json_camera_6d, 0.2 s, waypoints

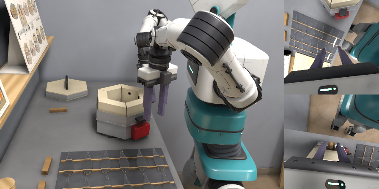R 43 9 1197, 14 89 43, 18 41 -90, 42. L 40 65 898, -7 91 40, 77 -21 60, 53. Base. Camera 1493, 7 -91 -40
{"right": {"position": [0.043, 0.009, 1.197], "rotation": [0.974, -0.204, 0.103, 0.180, 0.407, -0.895], "gripper": 0.042}, "left": {"position": [0.040, 0.065, 0.898], "rotation": [-0.637, -0.350, 0.687, 0.768, -0.211, 0.605], "gripper": 0.053}, "base": [0.000, 0.000, 0.000]}

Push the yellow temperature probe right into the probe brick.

{"right": {"position": [0.042, -0.021, 1.189], "rotation": [0.979, -0.186, 0.083, 0.154, 0.411, -0.898], "gripper": 0.042}, "left": {"position": [0.040, 0.065, 0.898], "rotation": [-0.637, -0.350, 0.687, 0.768, -0.211, 0.605], "gripper": 0.053}, "base": [0.000, 0.000, 0.000]}
